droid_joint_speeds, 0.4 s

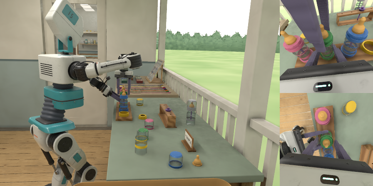R joints 107 42 -99 107 -77 89 30, 432 -174 133, 0 0 -100, 55 -83 0, 70. L joints 78 6 -102 113 19 -68 83, 431 -173 67, 62 -54 -57, -66 -75 0, 55. Torso joints 327. Base. Camera -668 -1393 493, 71 67 -21, 69 -72 2

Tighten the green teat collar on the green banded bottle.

[-0.10, 0.00, 0.12, 0.00, -0.06, 0.07, -1.97, 0.46, 0.00, 0.00, 0.00, 0.00, 0.00, 0.00, 0.00, 0.65, 0.001, 0.000, 0.000, 0.000]
